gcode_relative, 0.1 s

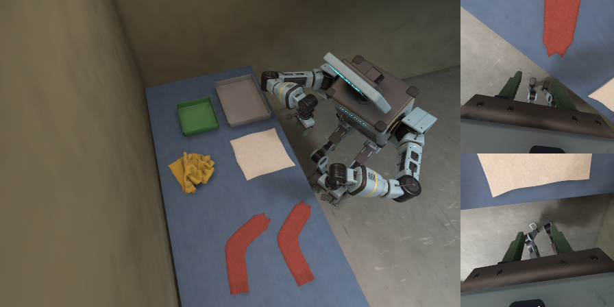R 389 -145 939, -3 1 -100, -29 -96 0, 52. L 588 191 931, -1 -1 -100, 3 -100 1, 61. Base. Camera 1266 389 2179, -33 -45 -83, -77 64 -4

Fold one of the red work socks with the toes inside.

T1 G91 G1 X16.8 Y9.3 Z-1.4 A0.0 B0.0 C-4.1 S52.0
T2 G91 G1 X10.9 Y10.4 Z-1.9 A-0.2 B0.2 C0.4 S60.6
